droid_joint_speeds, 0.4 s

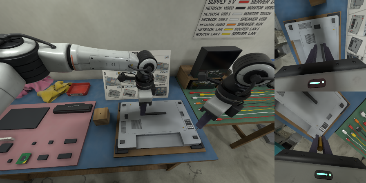R joints 116 65 -115 128 -83 83 -152, 350 -266 948, 0 -1 -100, 54 -84 0, 17. L joints 98 6 -103 86 -80 80 -9, 440 -26 915, -1 1 -100, 100 6 -1, 28. Torso joints 363. Base. Head 0 45. Camera 151 0 1334, 71 0 -71, 0 -100 0

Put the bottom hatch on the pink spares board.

[0.00, 0.00, 0.00, 0.00, 0.00, 0.00, 0.00, 1.00, -0.07, -0.48, 0.05, -0.58, 0.04, 0.07, -0.08, 0.78, 0.000, 0.000, 0.000, 0.000, 0.00, 0.00]
